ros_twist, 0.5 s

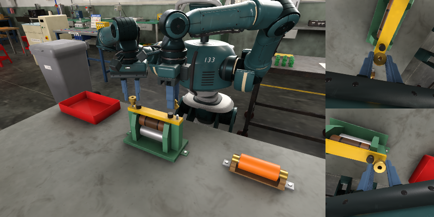R 475 -83 1016, 0 0 -100, 49 -87 0, 27. L 477 73 1036, 0 -1 -100, -99 -15 0, 26. Base. Camera 912 302 1294, -74 -45 -50, -51 86 -2

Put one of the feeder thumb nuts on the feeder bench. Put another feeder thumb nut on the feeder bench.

right_twist: {linear: {x: 0.000, y: -0.001, z: 0.039}, angular: {x: 0.02, y: -0.01, z: 0.00}}
right_gripper: {position: 0.000}
left_twist: {linear: {x: -0.076, y: 0.098, z: -0.007}, angular: {x: -0.19, y: 0.00, z: -0.09}}
left_gripper: {position: 0.000}
cmd_vel: {linear: {x: 0.000, y: 0.000}, angular: {z: 0.000}}
